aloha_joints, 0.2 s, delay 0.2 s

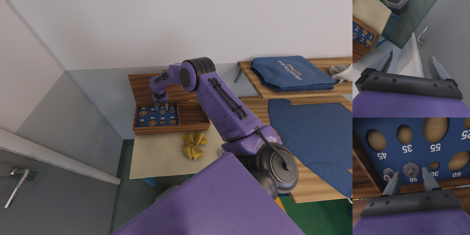R joints 110 3 7 63 4 -56 48, 619 -231 107, 0 0 -100, 45 90 0, 56. L joints 157 -14 -45 65 78 -136 18, 471 351 616, 0 0 -100, 0 100 0, 94. Torso joints 823. Base. Head -31 54. Camera 112 -38 739, 50 -30 -81, -52 -85 0
[2.747, -0.253, -0.789, 1.130, 1.357, -2.365, 0.318, 1.00, 1.916, 0.052, 0.128, 1.092, 0.071, -0.974, 0.843, 0.60, 0.823, 0.000, 0.000, 0.000, -0.548, 0.948]

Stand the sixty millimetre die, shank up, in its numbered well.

[2.748, -0.253, -0.790, 1.132, 1.357, -2.364, 0.316, 1.00, 1.944, 0.056, 0.126, 1.123, 0.070, -0.972, 0.842, 0.60, 0.823, 0.000, 0.000, 0.000, -0.547, 0.948]
